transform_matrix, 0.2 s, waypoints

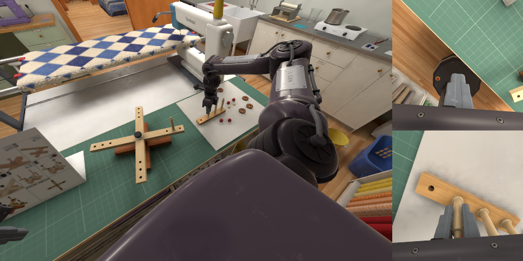R 462 -498 76, 0 0 -100, 37 -93 0, 13. L 384 264 263, 0 0 -100, 50 -86 0, 0. Base. Head -44 54. Camera 108 -52 657, 42 -41 -81, -69 -72 0
right matrix: 0.927 0.374 0.002 0.462 0.374 -0.927 -0.002 -0.498 0.001 0.002 -1.000 0.076; gripper: 0.013
left matrix: 0.863 0.505 0.003 0.384 0.505 -0.863 0.002 0.264 0.003 0.000 -1.000 0.263; gripper: 0.000
base: 0.000 0.000 0.000
head: -0.764 0.943

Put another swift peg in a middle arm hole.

right matrix: 0.928 0.374 0.003 0.463 0.374 -0.928 -0.002 -0.498 0.002 0.003 -1.000 0.082; gripper: 0.000
left matrix: 0.863 0.505 0.003 0.384 0.505 -0.863 0.001 0.264 0.003 0.000 -1.000 0.263
